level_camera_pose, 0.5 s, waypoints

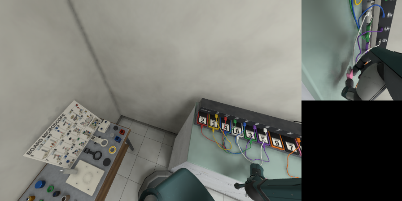R 618 768 16, 67 69 -26, 36 0 93, 3, tips 18 33 106, 18 60 109, 6 44 67. Base. Head 60 55. Camera 784, 0 82 57, 100 0 0
R655692254567569474536500593003t500500500i500500500m500500500 B500500500 E500500

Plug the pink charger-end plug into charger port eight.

R656695257568569476534500594000t500505497i502492495m500501496
